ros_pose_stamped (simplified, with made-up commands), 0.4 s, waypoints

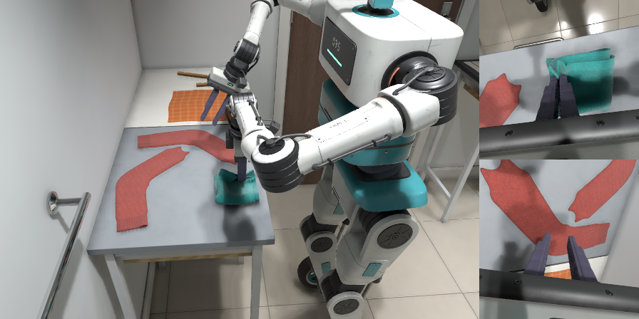R 438 -276 900, 47 -3 -88, 88 -6 47, 32. L 361 -45 837, -1 -14 -99, 10 99 -14, 5. Base. Camera 488 829 1564, -11 -79 -60, -99 14 0
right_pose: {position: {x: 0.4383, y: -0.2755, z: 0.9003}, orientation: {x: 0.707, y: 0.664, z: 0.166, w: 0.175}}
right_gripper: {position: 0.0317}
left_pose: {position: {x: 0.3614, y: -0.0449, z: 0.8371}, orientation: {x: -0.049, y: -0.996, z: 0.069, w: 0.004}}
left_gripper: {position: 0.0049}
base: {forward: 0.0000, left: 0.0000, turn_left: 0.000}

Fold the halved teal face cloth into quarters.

right_pose: {position: {x: 0.4383, y: -0.2756, z: 0.8998}, orientation: {x: 0.707, y: 0.664, z: 0.166, w: 0.175}}
left_pose: {position: {x: 0.3614, y: -0.0449, z: 0.8371}, orientation: {x: -0.049, y: -0.996, z: 0.070, w: 0.004}}
left_gripper: {position: 0.0449}
base: {forward: 0.0001, left: 0.0000, turn_left: 0.000}
